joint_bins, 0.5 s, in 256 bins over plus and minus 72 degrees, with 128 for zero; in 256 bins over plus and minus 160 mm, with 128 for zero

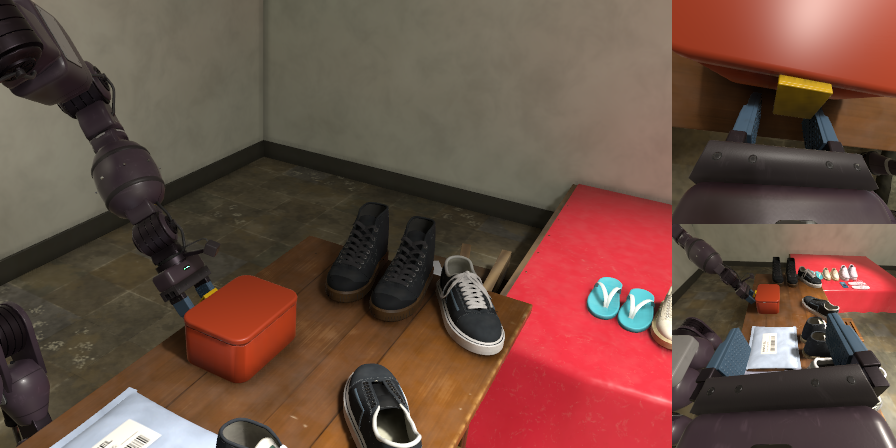R joints 38 44 -2 129 106 -59 114, 558 -123 853, 5 99 -15, 98 -1 22, 94. L joints -12 51 -5 112 -5 -21 -125, 390 459 518, 63 1 -77, 0 -100 -1, 52. Torso joints 72. Camera 1131 -380 1262, -42 79 -44, 87 49 5

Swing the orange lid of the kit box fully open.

128 128 128 128 128 128 128 255 127 110 142 117 113 154 126 141 128
